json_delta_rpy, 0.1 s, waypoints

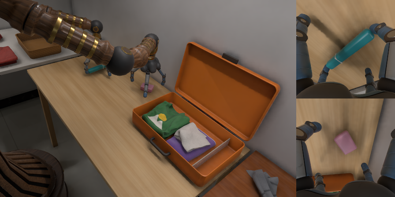R 758 -453 71, 12 6 -99, 43 -90 0, 166, tips 0 -94 179, 146 0 158, 0 92 179, -140 0 162. L 750 -66 32, 0 0 -100, -98 21 0, 164, tips 0 93 179, 120 0 175, 0 -91 179, -116 0 177. Base. Camera -288 -1009 850, 70 36 -61, 51 -85 8

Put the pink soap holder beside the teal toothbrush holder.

{"right": {"position": {"x": 0.5, "y": 0.4, "z": -2.0}, "grip": 0.78, "thumb": {"thumb_x": 0.0, "thumb_y": 5.4, "thumb_z": 0.0}, "index": {"index_x": -0.9, "index_y": -0.1, "index_z": 0.5}, "middle": {"middle_x": 0.0, "middle_y": -11.0, "middle_z": 0.0}, "ring": {"ring_x": -5.0, "ring_y": 0.0, "ring_z": -4.5}}, "left": {"position": {"x": -0.8, "y": -0.4, "z": 11.5}, "rotation": {"roll": 0.0, "pitch": -0.2, "yaw": -0.8}, "grip": 0.77, "thumb": {"thumb_x": 0.0, "thumb_y": -14.6, "thumb_z": 1.3}, "index": {"index_x": -3.4, "index_y": 0.0, "index_z": 1.4}, "middle": {"middle_x": 0.0, "middle_y": 20.9, "middle_z": 1.0}, "ring": {"ring_x": -0.1, "ring_y": 0.0, "ring_z": -0.1}}, "base": {"forward": -0.1, "left": -0.2, "turn_left": 0.0}}
